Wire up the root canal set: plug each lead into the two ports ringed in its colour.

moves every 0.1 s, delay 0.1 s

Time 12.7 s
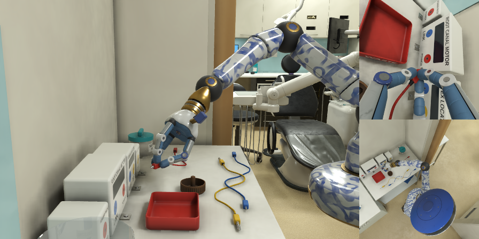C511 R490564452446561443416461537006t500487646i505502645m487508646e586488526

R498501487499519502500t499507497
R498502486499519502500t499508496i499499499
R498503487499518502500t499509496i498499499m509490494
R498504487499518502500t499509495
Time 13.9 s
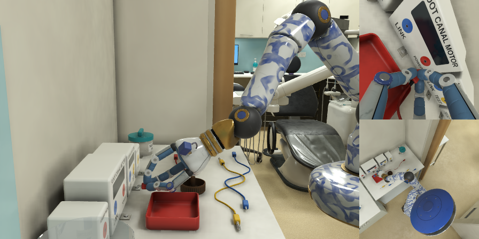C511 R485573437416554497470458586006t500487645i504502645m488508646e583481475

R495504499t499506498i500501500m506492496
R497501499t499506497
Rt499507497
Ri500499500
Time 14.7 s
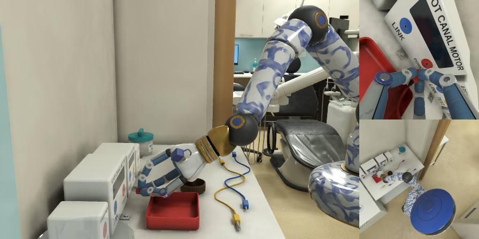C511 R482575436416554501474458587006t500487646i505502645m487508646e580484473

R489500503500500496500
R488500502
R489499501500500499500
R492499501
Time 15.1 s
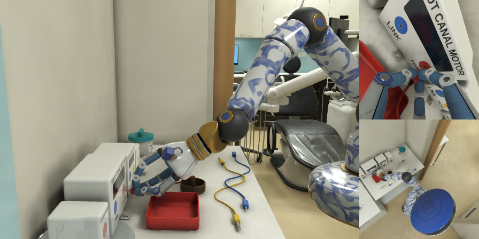C511 R478575437418558501472459587006t500487646i505502645m487508646e579485473

R496500501
Rt499508496i499500500m508491495
Ri499499499m509491494
Rt499509495i498498499m510490493
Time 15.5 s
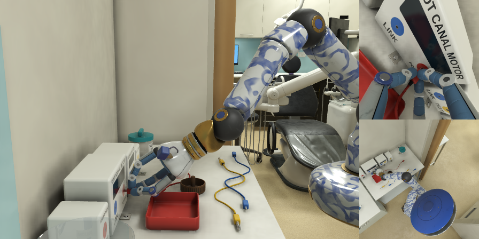C511 R477575437419558501472459587006t500487646i505502645m487508646e579485473

Rt499511494i495497497m512489492
R497501501500500502500t499516491i488493492m518485487
R496501501500500505500t499517490i487493491m519485486
R495502501500500506500t499517491
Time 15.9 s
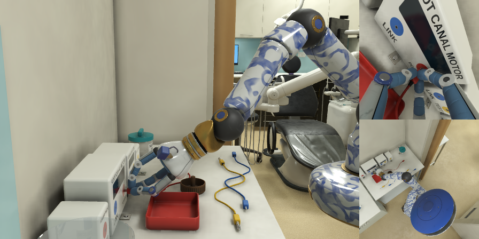C511 R477575437418557501472459587005t500488645i504501645m487507646e578486473

R493503500500501506500t499517490i488493492
R491503500t499516491i489494493
R490503501
R488504501t500515493i484491488m520488488
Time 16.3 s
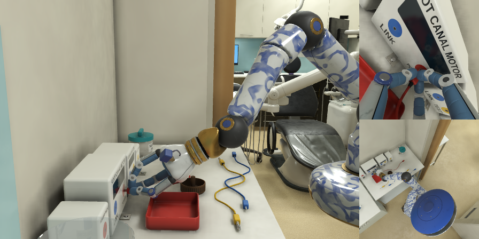C511 R476575437414551501476457587004t500488645i503501644m488507645e577487473

R487505501
R491504501
R494504501t500511494i488494491m516491491
R497503501t500504498i496498497m506497497
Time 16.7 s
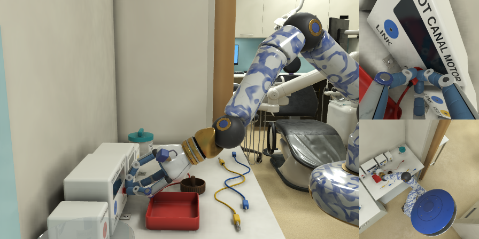C511 R474575437414551501476457587004t500488646i503501644m487507645e576488473

R500502501t500499500i501500500m499500500
R501500500t500499500i501501500m499500500
R502499500t500498500i502501500m498500500
R506499501t500498500i502501500m498500500
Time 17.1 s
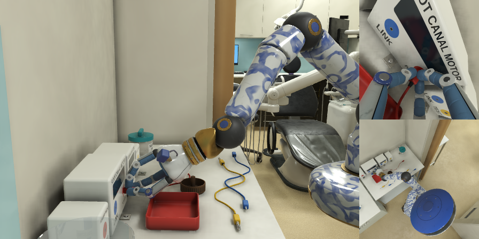C511 R475575438414551501476457587007t500486646i504502644m486509646e577487473

R509500501t500494500i507504501m495502500
R511501501t500493500i511507502
R511502501i510506502m497501500
Rt500499501i507505502m500500501
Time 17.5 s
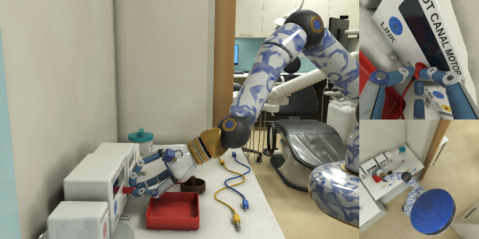C511 R478575438414551501476457587018t500481646i510505645m482510646e578486473

R502501500i504503501
hold
hold
R503495501t500498500i503501500m498501500
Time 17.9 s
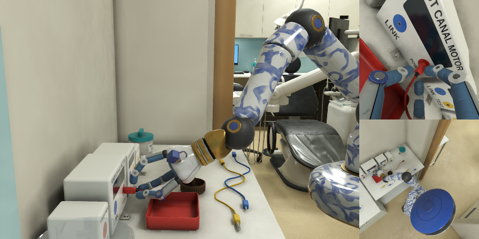C511 R480575438414551501476457587025t500480647i517510646m482510647e579485473

R505490502500501500500t500496500i504502500m497502500
R507486507500505499500
R507485512500508499500
R506486518500512499500
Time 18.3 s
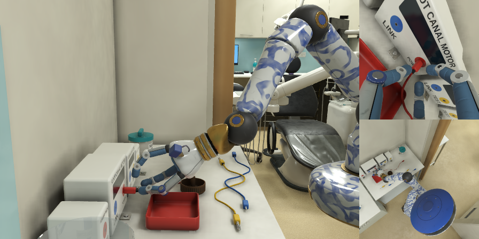C511 R482572440414551504478457588031t500476647i520512646m480512647e581482473

R504487523500516498500
R503489524500518498500
R503492525500518498500
R502494526499519497500
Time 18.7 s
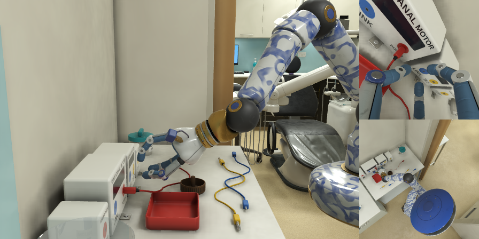C511 R484566449418553522496458591033t500476647i521512646m479512647e585479472

R502495526499519497500
R503495525499518498500
R503495526499518498500
R502496526499518498500
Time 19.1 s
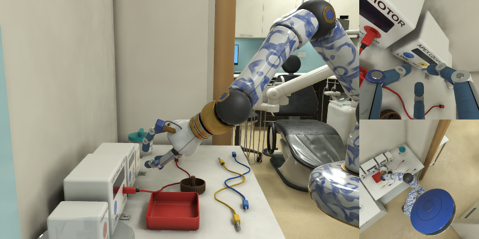C511 R486564461429557542520459589033t500476647i521512646m479512647e584480472

R501498525499518499500
R502499526499518499500
R502499527499519498500
R502499526498518498500
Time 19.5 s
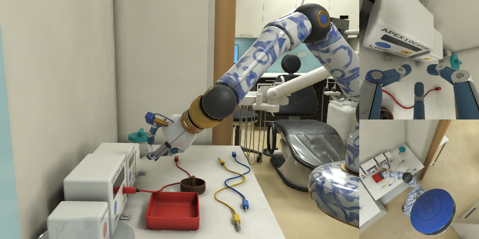C511 R487563473444559558542460581033t500476647i521512646m479512647e581483473

R502500526498518499500
R502501527499518499500
R502502526499518499500
R502503526498518499500
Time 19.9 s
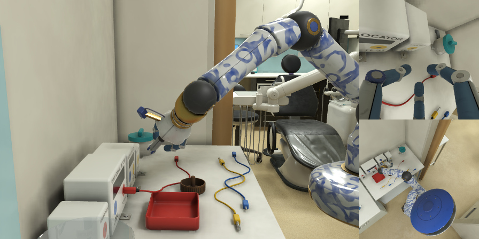C511 R489563485464562569562461568033t500476647i521512646m479512647e576488474

R502503526498518499500
R502504526498518500500
R502505527498518500500
R501506527498518500500
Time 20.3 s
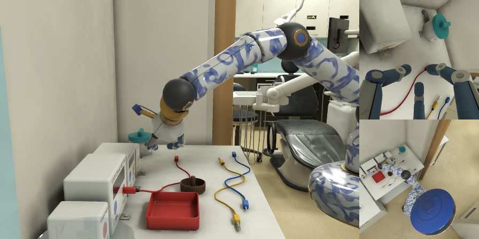C511 R490565496484565574578462549033t500476647i521512646m479512647e571494477

R501507527498517500500
R502507524498516500500
R502507522498514500500
R501506516499510500500
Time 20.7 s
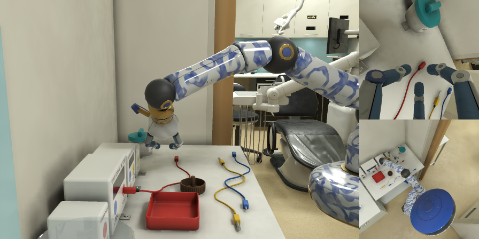C511 R492568508504568574588463529033t500476647i521512646m479512647e565503481

R501504510500507500500
R501502505
hold
R500499500
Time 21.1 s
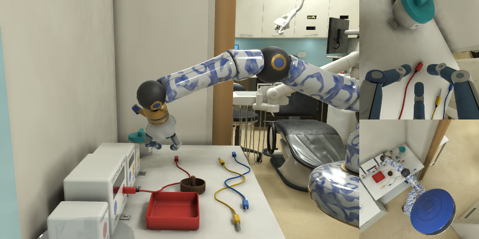C511 R492570513512568572591463519033t500476647i521512646m479512647e562508483

hold
hold
hold
R505503501500497500500
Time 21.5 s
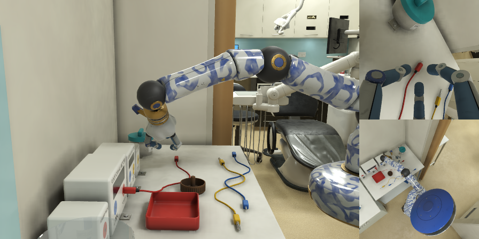C511 R492570513512568572591463519033t500476647i521512646m479512647e562508483

R512507504500494500500
R518511510499492500500
R519516515499491500500t500502500i498499500m502499500
R514519518499493500500t500505498i496497498m505497498e510482508
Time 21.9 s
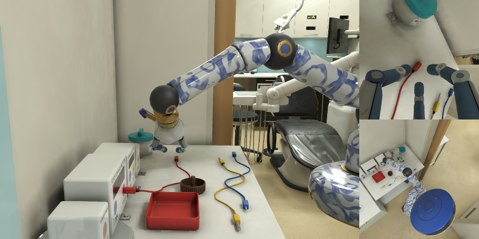C511 R498574516505568573589464528033t500476647i521512646m479512647e567500486

R507518518t500502500i499499500m502499500
R502517514i499500500
R501515510
R500512505i500500501
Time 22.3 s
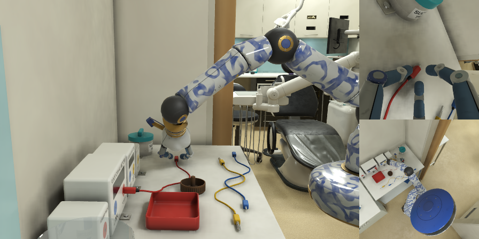C511 R500582522502569573588464532028t500478647i519511646m481511647e568496489

R500507502
R500504501
hold
Rt500497501
Rm499499500
Rt500500501i497498500m502498500
Rt500503501i495497500m504497500
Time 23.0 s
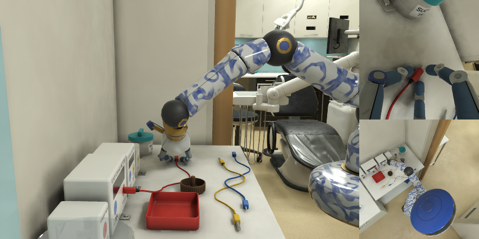C511 R500584523502569573588464532026t500480646i519511647m482511647e568497489

R501502501i495497500
Rt500503501i495497500m504497500
Rt500503501i495497500m504497500
Rt500504501i495497500m504497500
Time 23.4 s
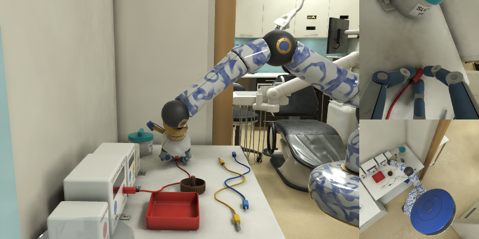C511 R501584523502569572588464532016t500485646i514508647m486509647e568497489

Rt500498500i494497499m500499499
Ri494497499m499499499
Ri495497500
Ri496498500
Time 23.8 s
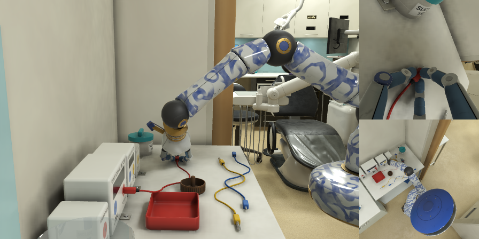C511 R501584523502569572588464532011t500486646i508504647m486509647e568497489

Rt500503500i497498498m505496498
Rt500506498i494497495m508495496
R500500500
R500497500i493496495m507495496
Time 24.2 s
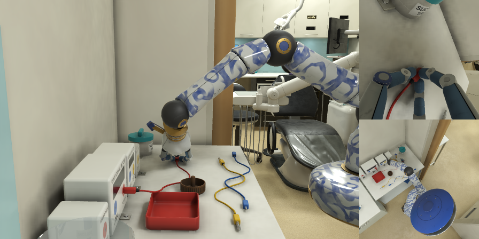C511 R501584523502569573588464532009t500486646i507504647m487508646e568498489

R500493500t500506498i493496496m508494496
R500488500t500505498i497498498m507495496
R500486500i499499499
R500487500t500505497i499499500m507494496
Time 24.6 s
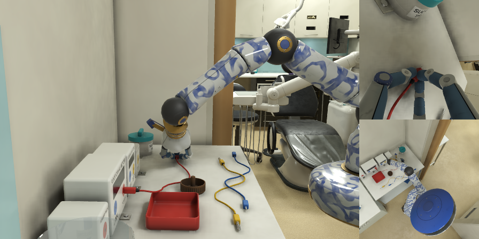C511 R501581523502569572588464532006t500486646i503502644m488508646e568496489

R500491500
R500495500
R500498500
hold
